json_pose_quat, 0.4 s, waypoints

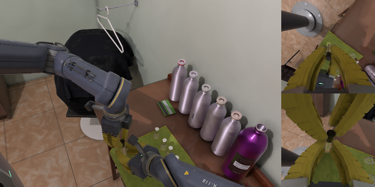R 391 4 48, 0 84 -55, 100 0 0, 13. L 385 18 104, 0 0 -100, 92 39 0, 13. Camera 127 -319 756, 52 48 -71, 69 -72 2
{"right": {"position": [0.391, 0.004, 0.048], "rotation": [0.337, -0.621, -0.622, -0.337], "gripper": 0.013}, "left": {"position": [0.385, 0.018, 0.104], "rotation": [0.001, 0.552, 0.834, -0.002], "gripper": 0.013}}

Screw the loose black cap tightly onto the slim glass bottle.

{"right": {"rotation": [0.337, -0.621, -0.623, -0.337], "gripper": 0.003}, "left": {"position": [0.395, 0.018, 0.102], "rotation": [-0.002, 0.803, 0.596, 0.002], "gripper": 0.000}}
